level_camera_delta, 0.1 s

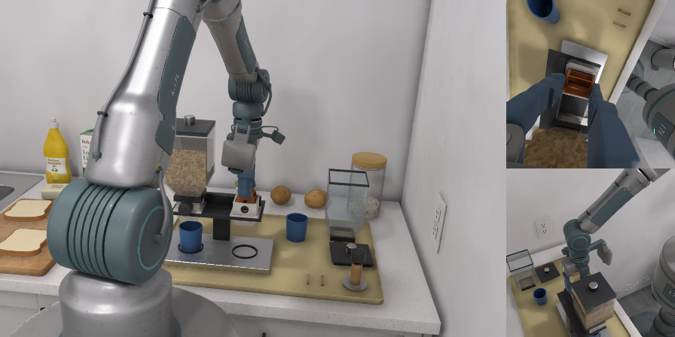R -2 478 1109, 0 100 -4, -10 -4 -99, 43. Camera 670, 1 35 94, 100 -3 0

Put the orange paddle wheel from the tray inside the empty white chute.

R500511500500500500492
